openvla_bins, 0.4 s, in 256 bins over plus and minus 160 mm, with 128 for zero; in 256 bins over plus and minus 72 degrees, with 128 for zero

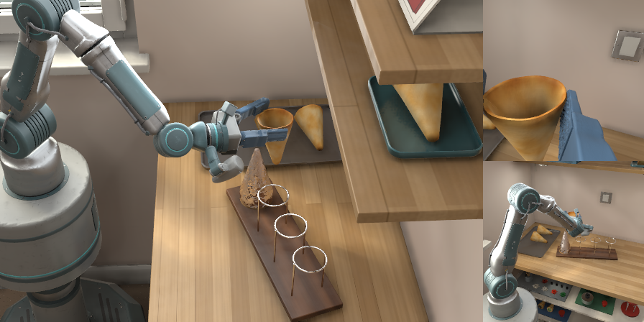R 88 -63 1587, 94 -8 32, 26 76 -59, 81. Base. Camera 1291, 0 -75 -66

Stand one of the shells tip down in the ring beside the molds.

127 193 122 133 135 136 228 128 128 128
